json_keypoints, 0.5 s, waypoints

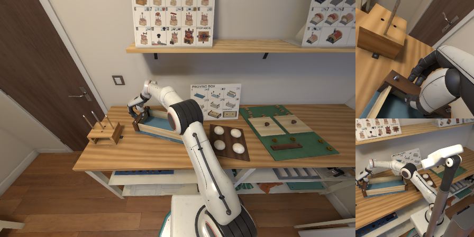R 687 456 993, 0 1 -100, 29 96 1, 30, tips 21 42 177, 34 92 178, 8 93 177, -14 61 79, -31 59 72. Base. Head 0 44. Camera 24 158 1615, 72 0 -70, 0 -100 0
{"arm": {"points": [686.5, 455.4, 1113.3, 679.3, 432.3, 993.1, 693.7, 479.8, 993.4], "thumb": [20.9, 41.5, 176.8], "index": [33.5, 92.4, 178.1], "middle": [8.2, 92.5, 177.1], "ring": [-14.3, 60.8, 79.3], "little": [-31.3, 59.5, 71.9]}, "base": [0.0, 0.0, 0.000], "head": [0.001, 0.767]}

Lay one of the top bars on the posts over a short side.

{"arm": {"points": [686.7, 455.4, 1112.8, 677.9, 426.9, 992.7, 695.5, 485.1, 993.0], "thumb": [20.8, 33.7, 176.8], "index": [33.6, 99.0, 178.3], "middle": [8.4, 99.3, 177.5], "ring": [-14.4, 59.9, 81.5], "little": [-30.5, 58.4, 74.4]}, "base": [0.0, 0.1, 0.000]}
